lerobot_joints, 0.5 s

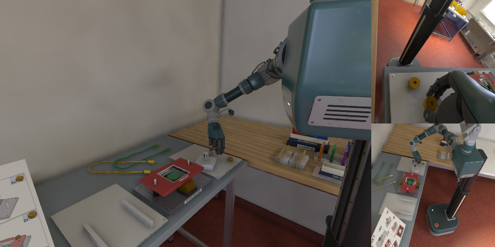R joints 23 80 -56 84 117 -75 -127, 309 -422 45, 0 -1 -100, -43 90 -1, 22, tips 15 26 124, 24 62 126, 6 63 125, -9 40 58, -21 40 53. Torso joints 855. Base. Camera 185 488 477, 29 -91 -31, -95 -30 -1
{"j1.pos": 23.0, "j2.pos": 80.1, "j3.pos": -56.3, "j4.pos": 84.3, "j5.pos": 117.2, "j6.pos": -75.1, "j7.pos": -126.7, "grip.pos": 23, "thumb_x.pos": 14.7, "thumb_y.pos": 26.2, "thumb_z.pos": 124.2, "index_x.pos": 24.2, "index_y.pos": 62.5, "index_z.pos": 125.7, "middle_x.pos": 5.6, "middle_y.pos": 63.4, "middle_z.pos": 125.2, "ring_x.pos": -9.5, "ring_y.pos": 40.2, "ring_z.pos": 58.0, "little_x.pos": -21.3, "little_y.pos": 40.2, "little_z.pos": 52.5, "t1.pos": 854.5, "forward.pos": 0.0, "left.pos": 0.0, "turn_left.pos": 0.0}

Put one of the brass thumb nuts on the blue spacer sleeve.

{"j1.pos": 41.4, "j2.pos": 66.6, "j3.pos": -58.2, "j4.pos": 95.0, "j5.pos": 103.2, "j6.pos": -95.5, "j7.pos": -118.2, "grip.pos": 7, "thumb_x.pos": 16.7, "thumb_y.pos": 46.2, "thumb_z.pos": 118.3, "index_x.pos": 22.1, "index_y.pos": 51.5, "index_z.pos": 121.7, "middle_x.pos": 5.6, "middle_y.pos": 55.4, "middle_z.pos": 121.2, "ring_x.pos": -10.1, "ring_y.pos": 42.2, "ring_z.pos": 56.0, "little_x.pos": -21.7, "little_y.pos": 42.1, "little_z.pos": 50.6, "t1.pos": 854.3, "forward.pos": 0.0, "left.pos": 0.1, "turn_left.pos": 0.0}
